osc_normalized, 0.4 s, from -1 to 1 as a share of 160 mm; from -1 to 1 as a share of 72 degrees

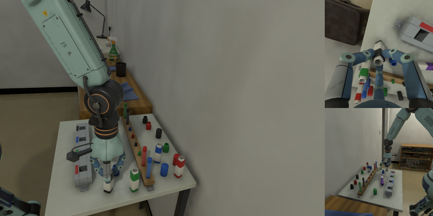R 412 -196 73, 0 0 -100, 15 99 0, 21, tips 0 -18 146, 14 8 146, -17 11 147. Base. Camera 375 -611 519, 36 81 -46, 93 -35 11

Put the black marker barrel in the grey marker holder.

[-0.006, 0.013, 0.059, 0.000, 0.000, 0.004, 0.92, 0.000, 0.008, -0.006, -0.007, -0.004, -0.007, 0.010, -0.007, -0.009, 0.000, 0.000, 0.000]
